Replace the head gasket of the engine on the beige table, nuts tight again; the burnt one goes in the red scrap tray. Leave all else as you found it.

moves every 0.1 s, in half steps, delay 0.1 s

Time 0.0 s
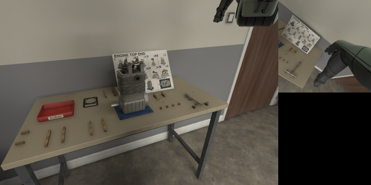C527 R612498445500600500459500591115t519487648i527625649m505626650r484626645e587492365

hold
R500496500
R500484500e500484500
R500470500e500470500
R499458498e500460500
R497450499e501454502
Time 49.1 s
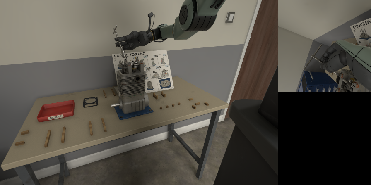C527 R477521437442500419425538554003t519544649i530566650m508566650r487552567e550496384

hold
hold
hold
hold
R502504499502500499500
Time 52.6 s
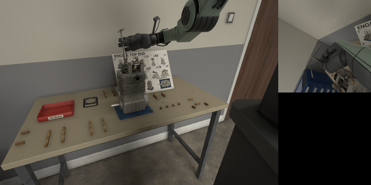C527 R482523433448501415417523551002t519544648i531565650m509566650r487552567e552497383

R505498496506492508500
R507498497508502509500
R511498495507512506500
R510498493505520502500
R508498494505522502500
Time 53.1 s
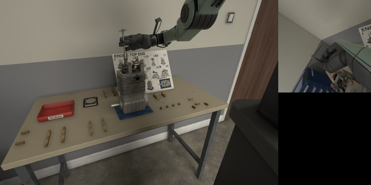C527 R484523432447502415416514552002t519544649i531565650m509566650r487552567e552495385

R507498497505522502500t503516495i499495498
R507500497503522503500
R509500496503522503500
R510498493505514507500
R508498492507504510500
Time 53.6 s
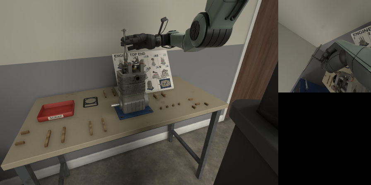C527 R485523431431505428428509569002t519544649i531565650m509566650r487552567e557507368

R503500497507488510500
R498502501503476507500
R497502503502478505500
R499502503
R500502500
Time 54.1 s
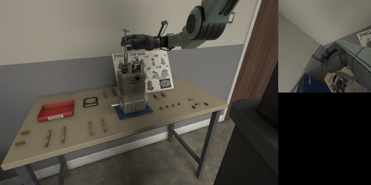C527 R486523430440503420420500560002t519544649i531566650m509566650r487552567e555503376

R499500498
hold
R499502503
hold
R500500500
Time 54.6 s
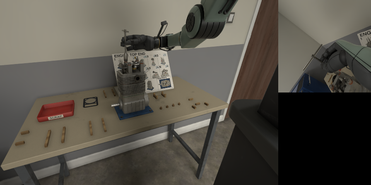C527 R485523431440504420420500560002t520544649i531566650m509566650r487552567e555502377

Rt503515495
Rt501507498i499497499m499495497
Rt500499500i500501500m500499500
Rm500501500
Ri500501500
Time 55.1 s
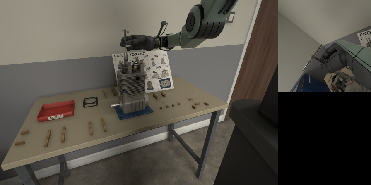C527 R485523430440504420420500560005t519542649i531566650m509567650r487552567e555502377

Rt501500500i500501500m500501500
Rt500499500i500502500m500502500
Rt500495500i500505500m500506500r500499501
Rt500492499i500509500m500510499r500498506
Rt500490499i500511500m499511499r500497508
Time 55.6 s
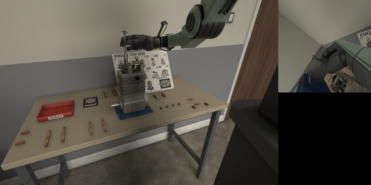C527 R485523430440504420420501560010t519541649i531569650m509570650r487552568e555502377

Rt500489500i500512500m499511500r500497508
Rt500489500i500511500m499510500r500499506
Rt500489500i500511500m500511500r500500504
Rt500489500i500511500m500511500
Rt500488500i500511500m500511500
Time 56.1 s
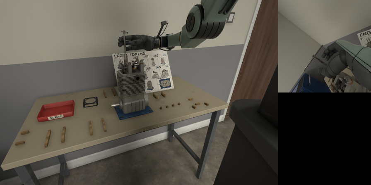C527 R485523430440504420420501560046t519523648i531588650m508589650r487548579e555502377

Rt500489500i500510500m500510500r500500501
Rt500494500
hold
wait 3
R501500502
R503500503
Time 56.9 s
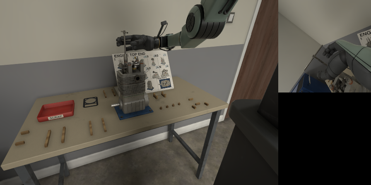C527 R485523430440504420420501560070t519512648i531600650m508601650r487548580e555502377

R510498513501500497500
R519496524504504494500
R531492541506508489500
R543488553506510484500
R537484545509512481500
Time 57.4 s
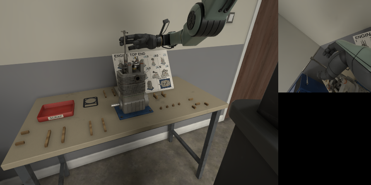C527 R489523435439507421421502561070t519512648i531600650m508601650r487548580e557500380

R519482522510514478500
R507480506510514478500
R504480500508514479500
R503478501508516479500
R503476501511518475500
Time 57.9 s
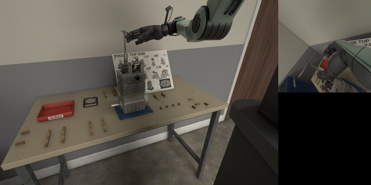C527 R495519443432528432432512572070t519512648i531600650m508601650r487549580e560503375

R501474497512518473500
R498472496511518471500
R498470495512520468500
R498466495515522465500
R495464493518524462500
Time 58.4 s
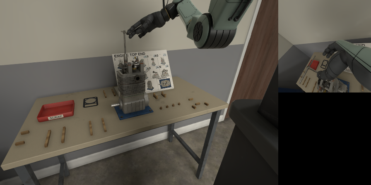C527 R495512444432554450452519585070t519512648i531600650m508601650r487549580e559508367

R493466488517526460500
R487474480515524460500
R480478474516524462500
R476484469516524462500
R474490466514522463500
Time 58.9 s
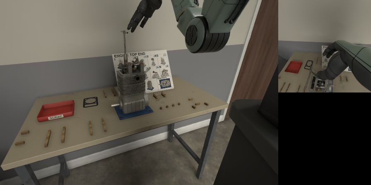C527 R493505440449582477482517597070t519512648i531600650m508601650r487548580e550510362

R471494464513520466500
R471496464513520466500
R472502466513520464500
R474508470513522464500
R475514474513522464500
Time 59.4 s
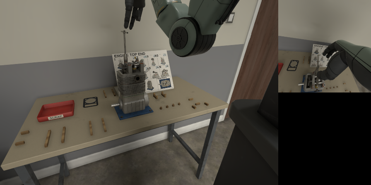C527 R488503433472596497506505600070t519512648i531600650m508601650r487548580e537511354

R481526482512518467500
R488534492510514472500
R495524498506508484500
hold
hold
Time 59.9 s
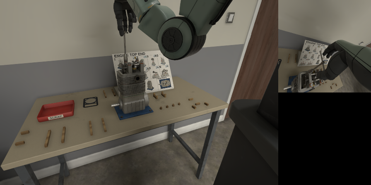C527 R485509429502599511524489597070t519512648i531600650m508601650r487549580e530511348

hold
R500502500499472498500
R501502502499446498500
R505500502498438501500
R505498502499436503500
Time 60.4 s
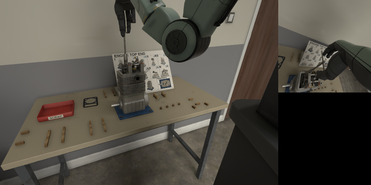C527 R485510429501599511503489599070t519512648i531600650m508601650r487549580e534512347

R502500504501434502500
R502500505503438503500
R515496513512460508500
R525490526522482515500
R520488541527492517500
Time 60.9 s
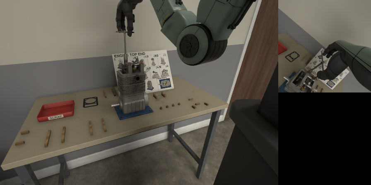C527 R486509431493599513452485586070t520512648i531600650m508601650r487549580e544515346

R505488557526496515500
R477494562515498509500
R449500557506500504500
R428502529
R421500493t500500501
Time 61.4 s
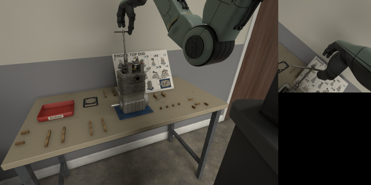C527 R483507446482594529451466580070t519511648i531600650m508601650r487549580e546515348

R437496456
R461496430
R499498422t501501500
R532500429
R560502457
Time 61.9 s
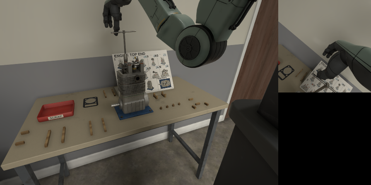C527 R470506434482594530451465580069t519512649i531600650m508601650r487549580e542516343

R576502489
R574500524
R556500554t500499499
R521502574t499499499
R488500577
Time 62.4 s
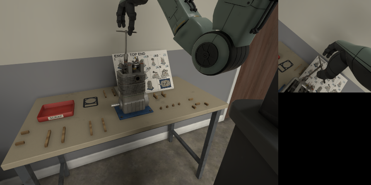C527 R487507434482594530451465580069t520512649i531600650m508601650r487549580e550518339

R454498559t499499500
R432498534
R423498494
R430498461t500501500
R460498433
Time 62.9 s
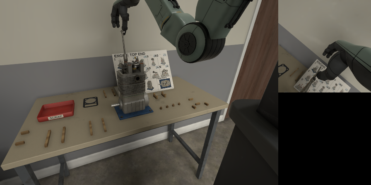C527 R475507446482594529451466580071t519510648i531600650m508601650r487549580e542514350

R492498421t501502500
R531500430
R558500448t501501501
R574500485t500500501
R574500520
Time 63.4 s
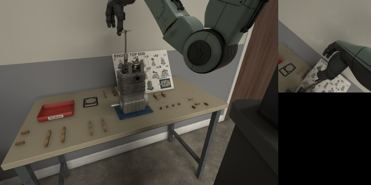C527 R474506429482594530451465580069t519513648i531600650m508601650r487549580e546518338

R556500552t500499500
R528502573
R490500576
R458500564
R435498535
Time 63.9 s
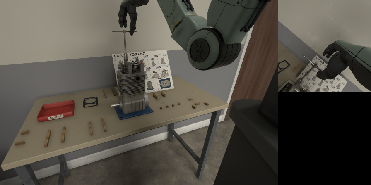C527 R486506442482594529451466580070t520511649i531600650m508601650r487549580e548516345

R424496501t499500499
R431498462
R454498435
R491498423t500501500
R524500426
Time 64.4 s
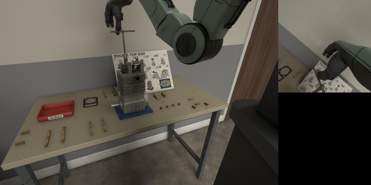C527 R469506439483594529451466580070t519511648i531600650m508601650r487549580e540514346

R554500448
R574500479
R575502517t501499500
R561502550
R529500572t500498501
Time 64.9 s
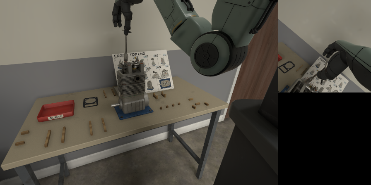C527 R484506430482594530451465580069t519513648i531600650m508601650r487549580e550518337

R495500579
R461500565
R437498541t500501500
R425496502t500502500
R428498466
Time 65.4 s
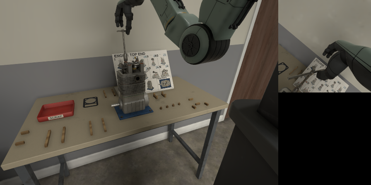C527 R480506447482594529451466580072t519510649i531600650m508601650r487549580e544514350

R453498438
R480498424t500501499
R505500437
R515500460
R512500482
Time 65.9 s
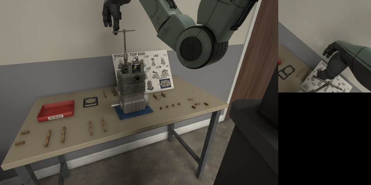C527 R470506432482594530451465580069t519513648i531600650m508601650r487549580e542516342

hold
hold
hold
R502482499t500502500i500498500m500498500
R509466500498500505500t500506500i500494500m500495500
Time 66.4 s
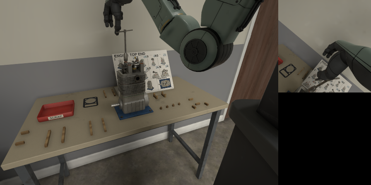C527 R471506430482594529451466580069t519512648i531600650m508601650r487549580e543517340

R537474499492504521500t500509500i500491500m500492500
R566492495485508540500t500511500i500489500m500490500
R582504493480508550500t500511500i500489500m500489500
R587512490479510553500t500509500i500489500m500489500
R583518490480510555500t500508500i500489500m500489500
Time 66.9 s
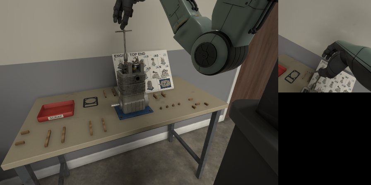C527 R483501429459589521464463586045t519524648i531588650m508589650r487549580e552519336

R577522491480510555500t500508500i500496500m500494500
R559532494477512558500t500507500i500495500m500495500
R533546496475514563500t500502500m500496500
R517556499475514563500t500503500
R509556500476512561500r500500499
